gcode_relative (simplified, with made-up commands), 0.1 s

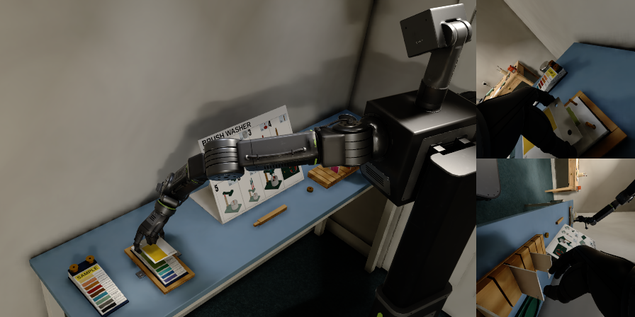R 486 -251 119, 68 19 -71, -26 97 0, 20, tips 13 23 105, 20 55 106, 5 56 106, -8 34 55, -18 33 49. L 385 615 61, -3 -3 -100, 24 -97 3, 75, tips 13 4 104, 20 -85 105, 5 -83 106, -9 -36 48, -18 -34 44. Base. Camera -639 964 1157, 69 -43 -58, -48 -88 8

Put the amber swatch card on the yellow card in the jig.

T1 G91 G1 X-0.5 Y0.1 Z-3.8 A0.0 B0.0 C0.0 S19.6
T2 G91 G1 X2.5 Y0.5 Z-0.5 A0.0 B-0.2 C0.0 S59.9
